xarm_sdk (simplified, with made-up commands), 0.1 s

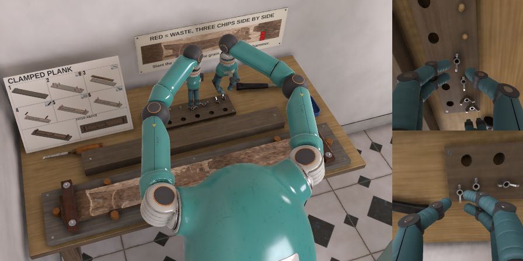R 653 -178 51, 0 -1 -100, 0 100 -1, 18, tips 0 -18 146, 12 16 147, -12 17 147. L 636 -29 50, 0 1 -100, 98 -19 0, 22, tips 0 20 146, 12 -19 147, -12 -19 147. Base. Camera -580 344 1376, 61 -20 -77, -30 -95 0
right.set_servo_cartesian([653.2, -177.6, 50.7, -179.5, -0.1, -179.9])
right.set_gripper_position(119)
right.move_thumb(0.0, -18.0, 145.6)
right.move_index(11.5, 16.5, 146.6)
right.move_middle(-11.5, 16.9, 146.9)
left.set_servo_cartesian([635.8, -29.5, 50.3, -179.8, -0.4, 78.8])
left.set_gripper_position(151)
left.move_thumb(0.0, 20.5, 145.5)
left.move_index(11.5, -18.7, 146.5)
left.move_middle(-11.5, -19.4, 146.7)
base.move(0.0, 0.0, 0.0)

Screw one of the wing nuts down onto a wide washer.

right.set_servo_cartesian([654.5, -178.2, 33.7, -179.5, -0.1, -179.4])
right.set_gripper_position(120)
right.move_index(11.5, 16.8, 146.7)
right.move_middle(-11.5, 17.3, 147.0)
left.set_servo_cartesian([635.8, -29.5, 32.3, -179.8, -0.4, 78.8])
left.set_gripper_position(149)
left.move_thumb(0.0, 20.4, 145.5)
left.move_index(11.5, -19.0, 146.6)
left.move_middle(-11.5, -19.6, 146.4)
base.move(-0.2, 0.2, 0.0)
